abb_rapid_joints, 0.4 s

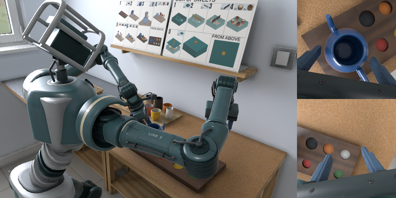R joints 96 84 -76 104 -82 94 -8, 419 -430 167, 23 13 -96, 48 -88 0, 65. L joints 113 -3 -104 110 -99 58 74, 332 -151 86, 30 -32 -90, -71 -70 2, 110. Torso joints 264. Base. Camera -341 -761 631, 67 62 -40, 68 -73 1
T_ROB_R: MoveAbsJ [95.7,84.5,-76.2,103.6,-82.2,93.6,-8.2], vmax, fine, tool0;
T_ROB_R: g_MoveTo 65.0;
T_ROB_L: MoveAbsJ [112.7,-3.3,-103.7,110.1,-99.2,58.1,74.0], vmax, fine, tool0;
T_ROB_L: g_MoveTo 110.0;
Set_torso [264.4];
Set_base [0.0,0.0,0.0];

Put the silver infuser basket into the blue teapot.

T_ROB_L: MoveAbsJ [115.1,-1.2,-100.5,112.3,-95.8,60.3,73.2], vmax, fine, tool0;
